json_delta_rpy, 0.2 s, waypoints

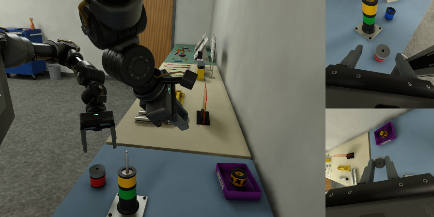R 539 -99 297, 67 23 -71, -27 -81 -52, 26. L 362 137 118, -2 -80 -60, -100 2 0, 82. Base. Camera 312 -558 528, 33 87 -37, 94 -34 4

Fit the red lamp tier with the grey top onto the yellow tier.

{"right": {"position": {"x": -0.2, "y": 0.0, "z": 0.2}, "grip": 0.00}, "left": {"position": {"x": -15.4, "y": 17.3, "z": -22.4}, "rotation": {"roll": 0.9, "pitch": 0.1, "yaw": -0.3}}, "base": {"forward": -0.1, "left": 0.0, "turn_left": 0.0}}
